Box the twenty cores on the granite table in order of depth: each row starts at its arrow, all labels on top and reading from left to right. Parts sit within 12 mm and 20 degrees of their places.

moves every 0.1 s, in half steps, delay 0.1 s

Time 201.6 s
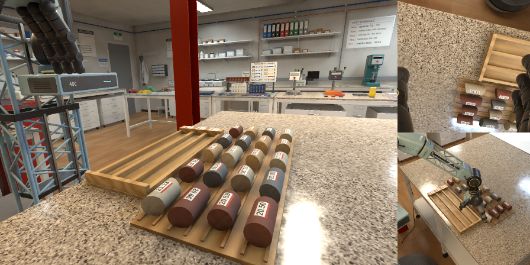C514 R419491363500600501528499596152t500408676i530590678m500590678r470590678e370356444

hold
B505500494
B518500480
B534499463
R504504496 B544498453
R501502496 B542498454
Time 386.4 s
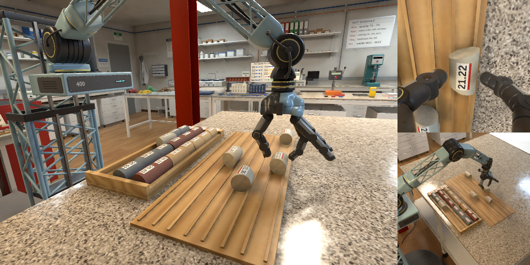C514 R559556403502600499590498457047t500464675i530624657m500534678r470624657e466419424

hold
hold
R499498502
hold
Rt500501500m500499500
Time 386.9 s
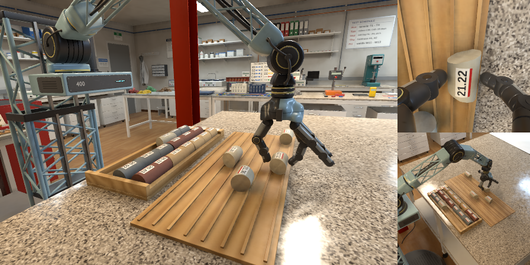C514 R559559403502600499590498457047t500464675i530624657m500534678r470624657e467421424

Rt500504500m500495500
Rt500508500m500492500
Rt500502500m500497500
Rt500510497i500498502m500483495r500496503
Rt500520494i500494505m500469488r500493506
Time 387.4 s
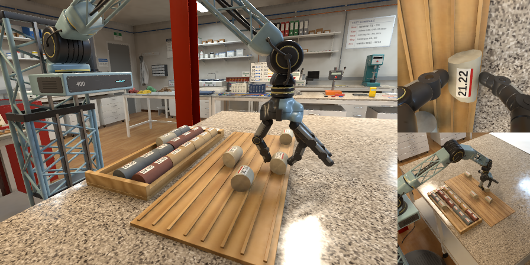C514 R559559403502600499590498457042t500466676i530624657m500532678r470624657e467421424

Rt500526491i500491508m500461483r500493506
R500492500t500525491i500491507m500463484r500492506
R500482500t500527490i500492506m500461483r500492506
R497460500i500492506r500492506
R490440502i500492505r500492505
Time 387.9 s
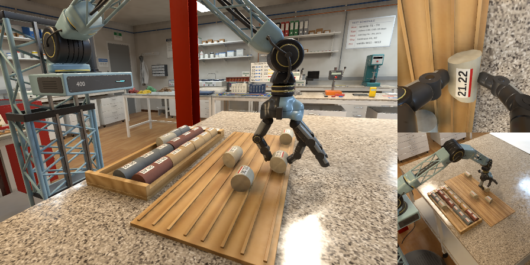C514 R559557403502600499590498457038t500468675i530613666m500529677r470613666e466420424

R466428513500496500500i500492505r500492505
R440430525502488501500i500496502r500493504
R415450535502470501500i500495503r500492504
R405472540502452501500i500495503e437430488
R402492540500436503500i500494503r500494503e437446478
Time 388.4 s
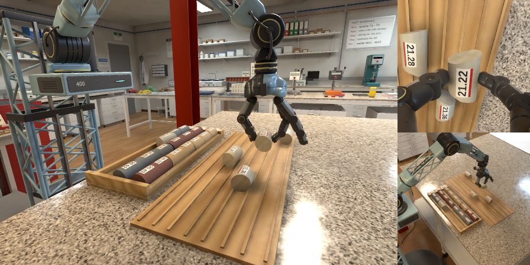C514 R545543409502600499595498470038t500468675i530604672m500529677r470602673e457403425

R408498537500426503500r500494503
R413500537500418503500
R419502533500414503500i500497501
R423502532500414503500
R427502530500412503500i500497501
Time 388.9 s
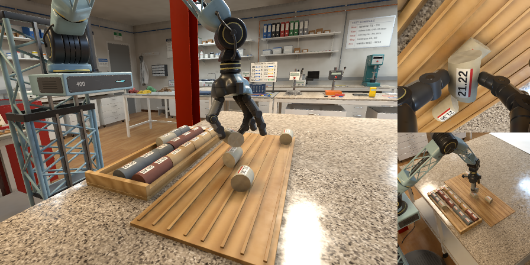C514 R523543418502600499592499538038t500468675i530598675m500529677r470595676e442391420

R430502530500410503500e451490466
R430502530500410503500
R428502528500412503500
R431500528500412503500
R433502529502410501500
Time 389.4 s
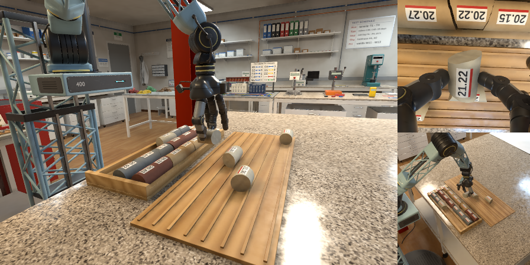C514 R504543425501600499537500593038t500468675i530595676m500530677r470595677e430388413

R430502530500410500500
R427502530500412500500e453494475
R426500531499412502500e454496477
R423502532499414502500
R419502533500416500500
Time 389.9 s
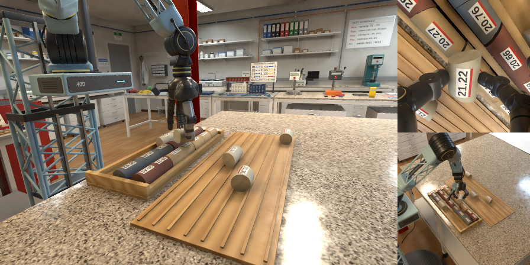C514 R486544432501600499458501591038t500468675i530595676m500530677r470595677e418386407

R412502538502422501500
R407502539502428501500e458486493
R407502538500442500500e462482502
R411502537500458500500
R430500530502478501500
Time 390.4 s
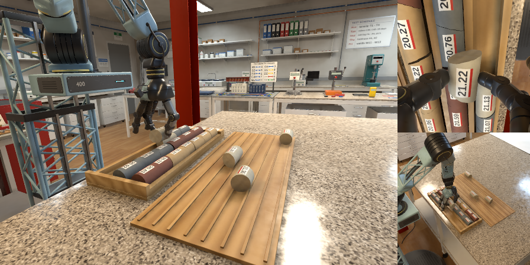C514 R463545441502600499413502549038t500468675i530595676m500529677r470595677e408381406

R453500521502492501500
R477500509
hold
hold
hold
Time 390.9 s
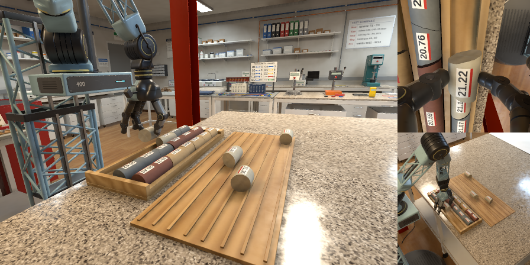C514 R455546445501600500410501543038t500468675i530595676m500530677r470595677e405378409

R503512503500500503500
R505526507
R507540511
R507542514502500501500e541542477
R505538515
